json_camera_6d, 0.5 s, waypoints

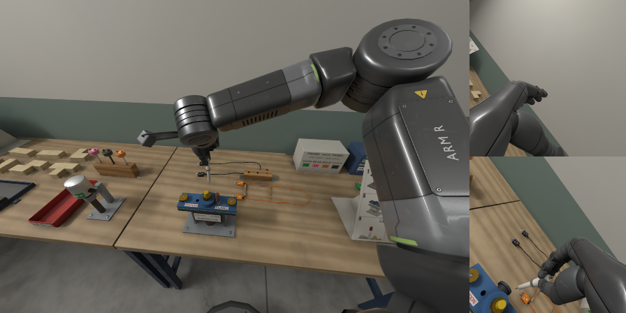R -91 11 489, 8 72 69, -22 -67 71, 1, tips 16 37 123, 23 49 123, 6 57 126, -10 43 56, -22 42 51. L -264 -134 132, 50 -48 72, 84 47 -27, 96, tips 15 12 123, 21 -106 124, 4 -106 125, -13 -107 122, -28 -104 102. Base. Head -15 38. Camera 1428, 1 -78 -63
{"right": {"position": [-0.091, 0.011, 0.489], "rotation": [-0.972, 0.214, -0.102, -0.221, -0.666, 0.713], "gripper": 0.001, "thumb": [0.016, 0.037, 0.123], "index": [0.023, 0.049, 0.123], "middle": [0.006, 0.057, 0.126], "ring": [-0.010, 0.043, 0.056], "little": [-0.022, 0.042, 0.051]}, "left": {"position": [-0.264, -0.134, 0.132], "rotation": [0.214, -0.742, -0.635, 0.841, 0.471, -0.266], "gripper": 0.096, "thumb": [0.015, 0.012, 0.123], "index": [0.021, -0.106, 0.124], "middle": [0.004, -0.106, 0.125], "ring": [-0.013, -0.107, 0.122], "little": [-0.028, -0.104, 0.102]}, "base": [0.000, 0.000, 0.000], "head": [-0.262, 0.662]}

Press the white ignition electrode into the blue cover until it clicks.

{"right": {"position": [-0.137, 0.064, 0.479], "rotation": [-0.963, 0.246, -0.108, -0.249, -0.669, 0.700], "gripper": 0.000, "thumb": [0.012, 0.052, 0.117], "index": [0.023, 0.048, 0.123], "middle": [0.005, 0.043, 0.119], "ring": [-0.010, 0.042, 0.056], "little": [-0.022, 0.042, 0.051]}, "left": {"position": [-0.264, -0.134, 0.132], "rotation": [0.215, -0.742, -0.636, 0.841, 0.472, -0.266], "gripper": 0.096, "thumb": [0.015, 0.012, 0.123], "index": [0.021, -0.106, 0.124], "middle": [0.004, -0.106, 0.125], "ring": [-0.013, -0.107, 0.122], "little": [-0.028, -0.104, 0.102]}, "base": [0.000, 0.000, 0.000], "head": [-0.262, 0.662]}
